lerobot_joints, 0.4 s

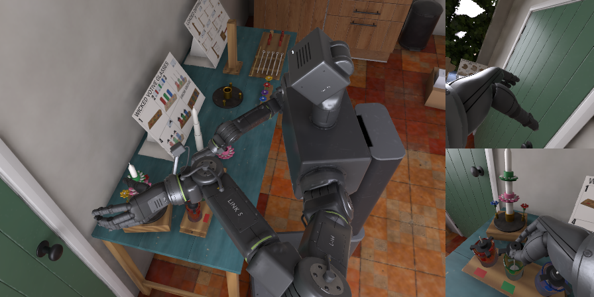R joints -8 41 -24 130 15 -53 75, 416 -137 968, 16 57 -81, 96 -27 0, 9, tips 13 24 104, 13 52 105, 6 38 52, -8 35 47, -18 35 43. L joints -29 124 53 130 38 -77 165, 540 234 1449, 91 -33 -26, -39 -90 -21, 81, tips 13 10 103, 18 -89 104, 3 -89 105, -11 -90 102, -24 -88 86. Torso joints 856. Base. Camera 298 611 2066, 2 -62 -78, -100 3 -5
{"right_j1.pos": -7.9, "right_j2.pos": 41.3, "right_j3.pos": -24.1, "right_j4.pos": 129.8, "right_j5.pos": 14.8, "right_j6.pos": -53.3, "right_j7.pos": 74.5, "right_grip.pos": 11, "right_thumb_x.pos": 13.3, "right_thumb_y.pos": 23.6, "right_thumb_z.pos": 104.2, "right_index_x.pos": 12.9, "right_index_y.pos": 51.8, "right_index_z.pos": 105.3, "right_middle_x.pos": 5.5, "right_middle_y.pos": 38.1, "right_middle_z.pos": 52.2, "right_ring_x.pos": -8.1, "right_ring_y.pos": 35.3, "right_ring_z.pos": 47.3, "right_little_x.pos": -18.2, "right_little_y.pos": 34.7, "right_little_z.pos": 42.7, "left_j1.pos": -28.7, "left_j2.pos": 123.9, "left_j3.pos": 52.7, "left_j4.pos": 129.7, "left_j5.pos": 37.6, "left_j6.pos": -76.7, "left_j7.pos": 165.3, "left_grip.pos": 100, "left_thumb_x.pos": 12.7, "left_thumb_y.pos": 10.3, "left_thumb_z.pos": 103.3, "left_index_x.pos": 17.7, "left_index_y.pos": -89.0, "left_index_z.pos": 104.3, "left_middle_x.pos": 3.3, "left_middle_y.pos": -89.5, "left_middle_z.pos": 105.3, "left_ring_x.pos": -10.5, "left_ring_y.pos": -90.1, "left_ring_z.pos": 102.1, "left_little_x.pos": -23.6, "left_little_y.pos": -87.9, "left_little_z.pos": 85.7, "t1.pos": 856.0, "forward.pos": 0.0, "left.pos": 0.0, "turn_left.pos": 0.0}

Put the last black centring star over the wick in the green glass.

{"right_j1.pos": -9.4, "right_j2.pos": 39.3, "right_j3.pos": -25.0, "right_j4.pos": 125.7, "right_j5.pos": 12.0, "right_j6.pos": -49.3, "right_j7.pos": 74.1, "right_grip.pos": 0, "right_thumb_x.pos": 13.9, "right_thumb_y.pos": 35.8, "right_thumb_z.pos": 100.5, "right_index_x.pos": 14.5, "right_index_y.pos": 39.6, "right_index_z.pos": 101.3, "right_middle_x.pos": 5.5, "right_middle_y.pos": 38.2, "right_middle_z.pos": 52.2, "right_ring_x.pos": -8.2, "right_ring_y.pos": 35.0, "right_ring_z.pos": 47.6, "right_little_x.pos": -17.8, "right_little_y.pos": 34.3, "right_little_z.pos": 43.0, "left_j1.pos": -28.7, "left_j2.pos": 123.9, "left_j3.pos": 52.7, "left_j4.pos": 129.7, "left_j5.pos": 37.6, "left_j6.pos": -76.7, "left_j7.pos": 165.3, "left_grip.pos": 100, "left_thumb_x.pos": 12.7, "left_thumb_y.pos": 10.3, "left_thumb_z.pos": 103.3, "left_index_x.pos": 17.7, "left_index_y.pos": -89.0, "left_index_z.pos": 104.3, "left_middle_x.pos": 3.3, "left_middle_y.pos": -89.5, "left_middle_z.pos": 105.3, "left_ring_x.pos": -10.5, "left_ring_y.pos": -90.1, "left_ring_z.pos": 102.1, "left_little_x.pos": -23.6, "left_little_y.pos": -87.9, "left_little_z.pos": 85.7, "t1.pos": 856.0, "forward.pos": 0.2, "left.pos": 0.1, "turn_left.pos": 0.0}
